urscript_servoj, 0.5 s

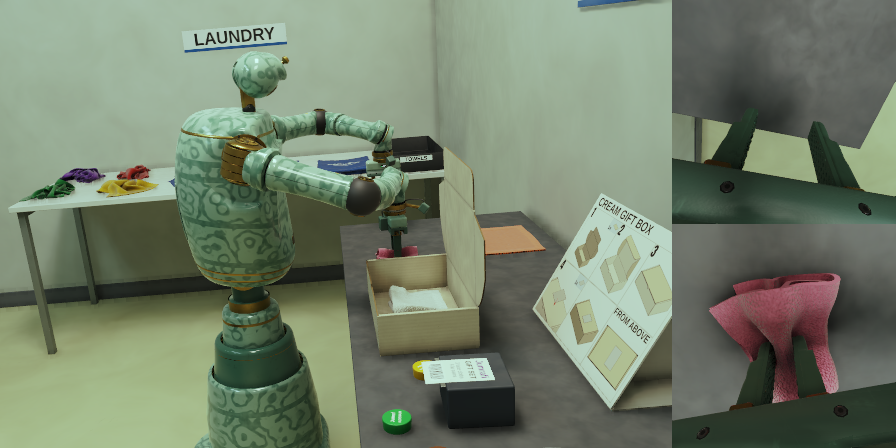R joints 80 25 -90 98 106 -103 102, 447 -77 28, 0 0 -100, 8 -100 0, 19. L joints 96 57 -96 109 119 -101 -7, 454 280 113, 0 -1 -100, -100 1 0, 50. Torso joints 338. Base. Camera 269 -1857 638, 1 96 -27, 100 -3 -8
servoj([1.3892, 0.4297, -1.5770, 1.7165, 1.8425, -1.7932, 1.7755]) # right
rq_move(211) # right
servoj([1.6795, 0.9994, -1.6735, 1.9028, 2.0822, -1.7652, -0.1285]) # left
rq_move(138) # left
set_torso([0.338])
set_base([0.000, 0.000, 0.0000])

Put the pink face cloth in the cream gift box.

servoj([1.5132, 0.4512, -1.5730, 1.7771, 1.9966, -1.8635, 1.8391]) # right
rq_move(235) # right
set_base([0.000, 0.000, -0.0001])
